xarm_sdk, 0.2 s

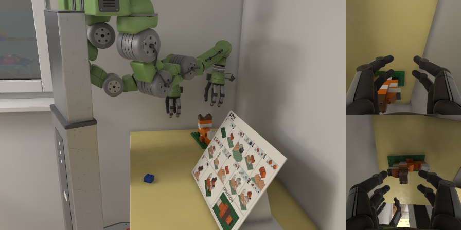R 565 6 201, -14 3 -99, -27 -96 1, 66, tips 19 -41 147, 18 41 147, -18 41 146, -18 -41 147. L 407 125 130, -1 -1 -100, 28 96 -1, 42, tips 19 29 147, 18 -29 147, -18 -29 147, -18 29 147. Base. Camera -371 -1210 654, 48 82 -33, 87 -50 1
right.set_servo_cartesian([565.3, 6.2, 200.5, 179.6, 8.2, -15.6])
right.set_gripper_position(447)
right.move_thumb(18.8, -41.4, 146.7)
right.move_index(18.4, 40.9, 146.9)
right.move_middle(-18.4, 40.8, 146.5)
right.move_ring(-18.4, -40.5, 146.6)
left.set_servo_cartesian([407.3, 124.9, 130.2, -179.6, -0.2, 163.6])
left.set_gripper_position(286)
left.move_thumb(18.7, 29.1, 146.8)
left.move_index(18.4, -29.3, 146.8)
left.move_middle(-18.4, -28.9, 146.9)
left.move_ring(-18.4, 28.9, 147.0)
base.move(0.0, 0.0, 0.0)

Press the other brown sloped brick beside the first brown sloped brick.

finish()
